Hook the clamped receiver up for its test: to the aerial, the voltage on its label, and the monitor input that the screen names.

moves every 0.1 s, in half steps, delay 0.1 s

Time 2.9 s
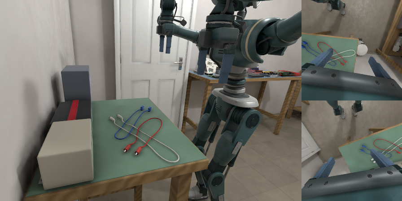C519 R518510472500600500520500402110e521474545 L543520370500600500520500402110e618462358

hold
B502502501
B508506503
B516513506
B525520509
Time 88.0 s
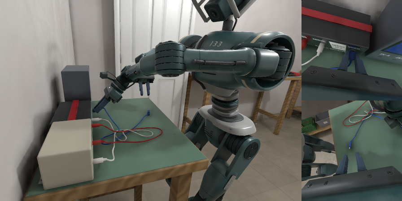C519 R496562453515571431402499478024e520511558 L441573415437574475464501593019e513509370

L476498490
L484498492
L491498495
L499498497
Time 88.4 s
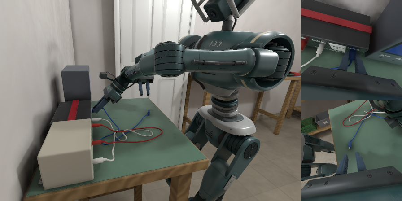C519 R496562453515571431402499478024e520511558 L441573415436573475464501593019e513509369

L500498500
hold
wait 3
L500496500
hold
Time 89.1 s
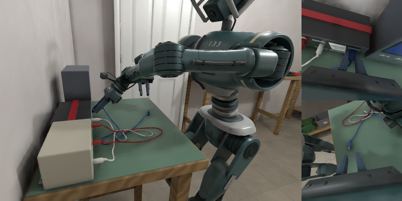C519 R495562453515571431402499478024e520511558 L441573415435572475464500593019e513509369

hold
L502496501500500500515
hold
L502498501
hold
R502502494 L504496501
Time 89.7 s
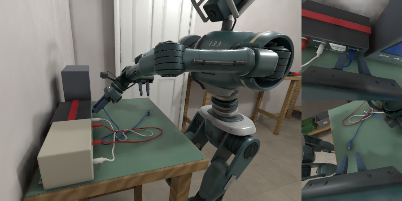C519 R495562453515571431402499478024e520511558 L441573415435572475464500593034e513509369

R508502484 L509488503
R514504467 L520478505
R521506446500502500500 L532468507500504500500
R526510431 L540464501502512501500
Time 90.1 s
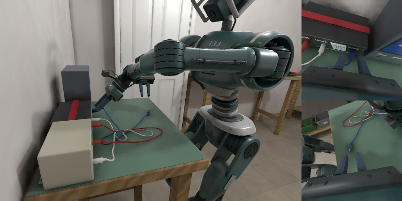C519 R497563448515571431402499479024e514512555 L444569416435572476465500594034e513506367

R528510423498502499500e430512451 L542470493506520502500e515466444
R528510425 L544478488508528503500
R526508429500502500500 L546482484508532501500
R525506439 L544484481509534499500
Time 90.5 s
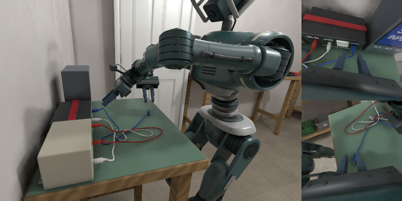C519 R502565435514571431402500480024e502514547 L451563415431571487478496597034e516501357

R517504455 L544482483511536499500
R508502475 L544484483511536499500
L546484484509536499500
L544484483509536499500e550486433
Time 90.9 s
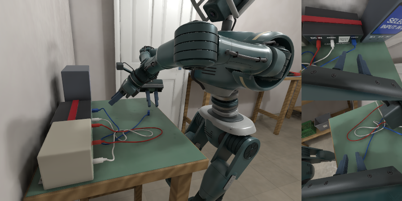C519 R506566425514571431402500480024e494517537 L461560411430571510503489599034e524499340

L544484483510534497500
R500500500 L544486481510534497500
L544486481508536496500
L546486482508536494500
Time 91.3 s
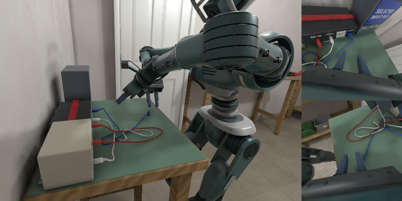C519 R506566425514571431402500480024e494517537 L470556408436570533528482594034e535496326

L546484482508534494500
L543486481508534494500
L540486482506534494500
L532486486506528496500
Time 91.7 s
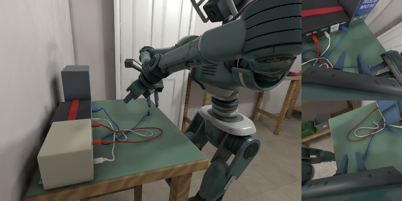C519 R506566425514571431402500480024e493517537 L480552404451568554553474581034e549489317

L522490491503520497500
L514494496503512497500e512510489
hold
L502500501
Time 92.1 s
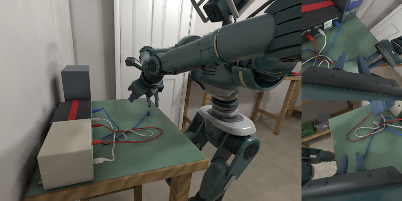C519 R506566425514571431402500480024e493517537 L485550402460567562562470572034e552490314

hold
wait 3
L500502500
hold
L500502500
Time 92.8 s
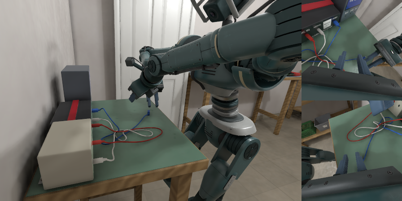C519 R506566425514571431402500480024e493517537 L485550402460567562562470572034e552490314

hold
hold
B500498500
B500492500
B500484500
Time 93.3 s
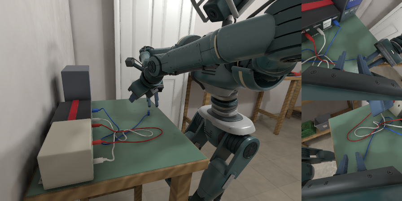C519 R506566425514571431402500480024e493517537 L485550403460567562562470572034e552490315

B500476500
B501471500
B501469500
B501469500
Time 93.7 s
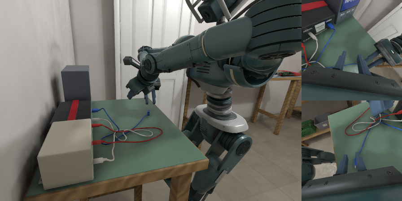C519 R503566435514571431402500480024e490517546 L481550413460567562562470572034e549490323

B501472500
B501477500
B500484500
hold
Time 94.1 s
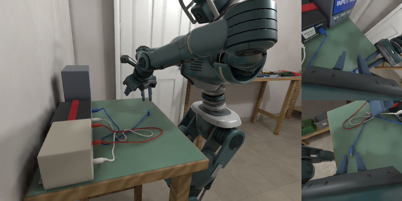C519 R498566446514571431402500480024e486517559 L477550424460568562562470572034e544490336

R503500499
hold
hold
hold
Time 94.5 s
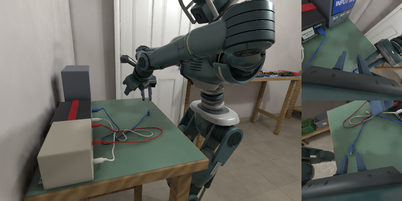C519 R499566446514571431402500480024e486517559 L477550424460567562562470572034e544490336

hold
hold
R503512491500498500503
R508524482500496500500
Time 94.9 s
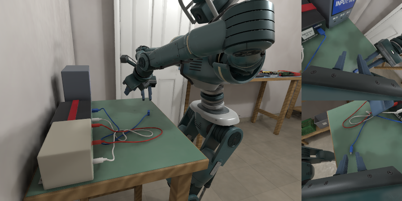C519 R499566446514571431402500480024e486517559 L477550424460567562562470572034e544490336

R511538474500494500500
R512544472500494500500
R510544478500494500500
R505536485
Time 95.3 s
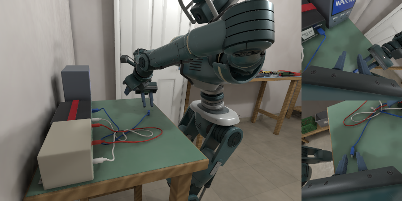C519 R501575440517571431403500476027e481524551 L477550424460567562562470572034e544490336

R503524492
R501514498
R500506500
hold
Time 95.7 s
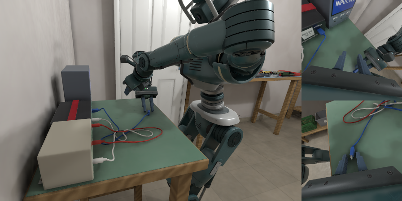C519 R502579439517571431403500475027e481526550 L477550424460567562562470572034e544490336

hold
R500500500500500500473
hold
hold
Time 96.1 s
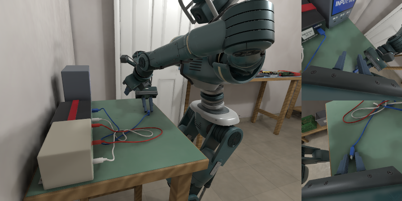C519 R502579439517571431403500475013e481526550 L477550424460567562562470572034e544490336

hold
hold
hold
R500494500
R502484501500496500500
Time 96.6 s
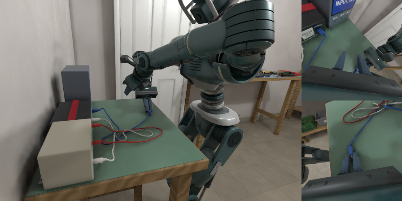C519 R502579439517571431403500475010e481526550 L477550424460567562562470572034e544490336

R499470502499492502500
R495458502498486506500
R487458502495482513500e496466505
R476468502491482520500e501472509
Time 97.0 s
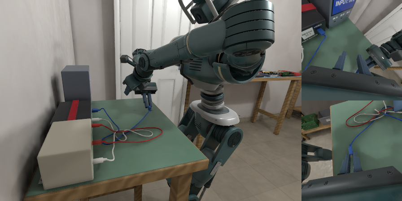C519 R501572440520571432405496468010e481522551 L477550424460567562562470572034e544490336

R467480504488482528500
R465484505488482530500
R462486506485482531500
R462488506483482530500
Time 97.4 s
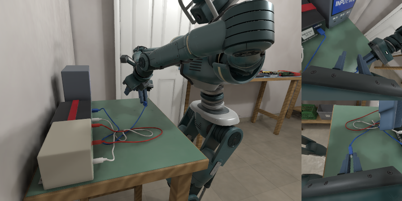C519 R493567440515568428415472456010e482518554 L477550424460567562562470572034e544490336

R461488504483480530500
R463486504484480528500
R463486504482482528500 L500500500503500499500
R462488506480482529500 L500498500506500496500
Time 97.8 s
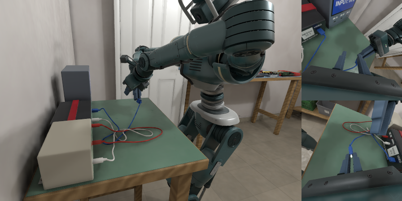C519 R485564441512561422429450450010e485518558 L477550424461567563562469572034e545491336

R462488506478480528500 L498498499512500489500
R463488504478480526500 L498498499518500483500
R463488504479482525500 L498500499522500478500
R465488505479482525500 L497500503524502479500
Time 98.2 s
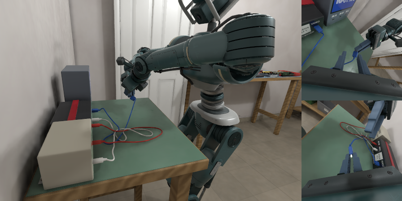C519 R477562442512550414448430451010e489521561 L477550424468563571558454567034e545499334

R469490504480484523500 L495504509520502484500
R476492502483486518500 L494508513512500489500
R485494501488492511500 L496508511
R494496500494496504500 L497504508
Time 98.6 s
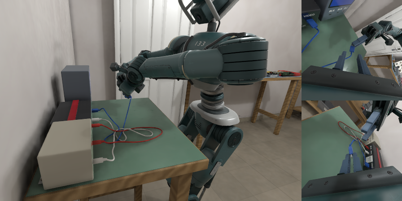C519 R472560443515541410461419457010e491526562 L476552426473558577554443562034e544505334

hold
L500502500
hold
hold
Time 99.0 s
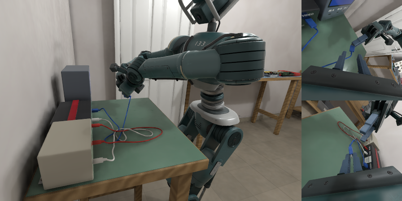C519 R472560443515541410462418457010e490526562 L476552426473558577554443562034e543505334

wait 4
L501500498
hold
hold
hold
L497508514
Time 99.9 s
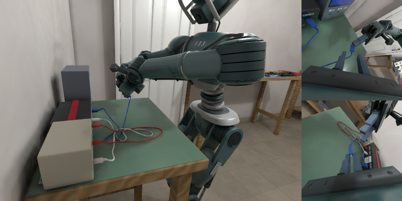C519 R472560443515541410462418457010e490526562 L476552426473558577554443562034e543505334

L493518527501498498500
L490530543
L490536549
L490532543500498500500
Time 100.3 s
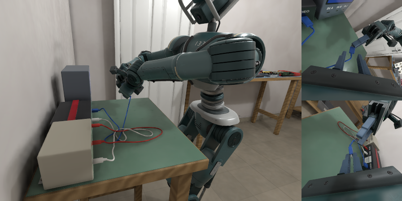C519 R472560443515541410462418457010e490526562 L474557432473558577553442562034e536506339

L492522529
L495512515
L497504508
L499502502
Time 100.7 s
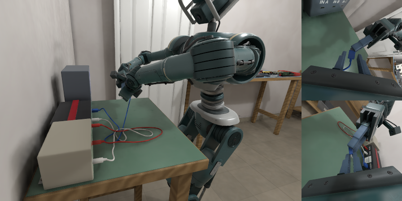C519 R472560443515541410462418457010e490526562 L473561438472558576552442563034e533506341

hold
hold
L500500500500500500466
hold
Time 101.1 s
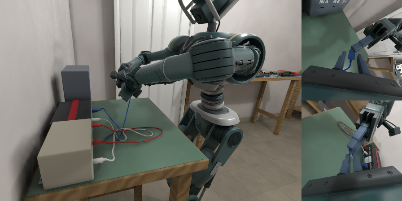C519 R472560443515541410462418457010e490526562 L472561438472558576552442563034e532506342

hold
hold
hold
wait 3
R500500500499500502514
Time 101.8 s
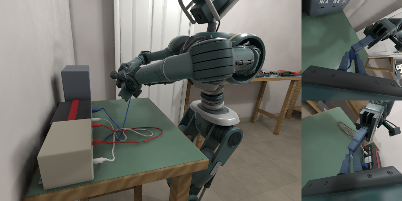C519 R472560443515541410462418457010e490526562 L472561438472558576552442563019e532506342

hold
hold
hold
R499498508
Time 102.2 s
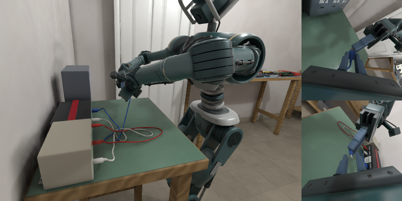C519 R472560443515540410463418457024e491526562 L472561438472558576552442563019e532506342

R498492518
R493486532501502498500 L497500501496500501500
R491480545503504497500 L494502504491502501500
R488478553506510494500 L489506507483504501500
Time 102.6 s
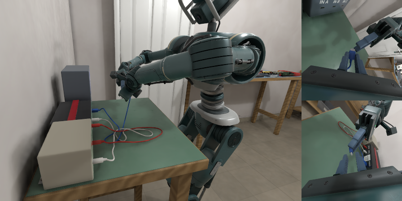C519 R471557449514541410461419457024e494524566 L472561438473560575553444564019e531504343

R488480549510516489500 L482510511475504500500e464440543
R486484540514522484500 L475510512466502499500e455424563
R486488535515526482500 L470512513462502500500
R486490533515528480500 L470512513464498500500
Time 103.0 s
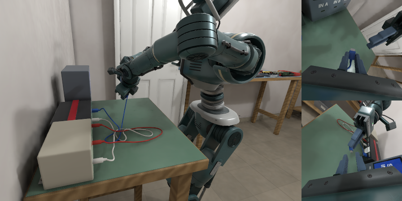C519 R468554458506548413446428456024e500518572 L467563441475575561554459573019e523491355

R486490533515528480500 L472512514469490504500
R486490533513526479500 L472512514475482511500
R486488533512526479500 L470512515484476516500
R490490530509524480500 L473512512490474518500e498406635
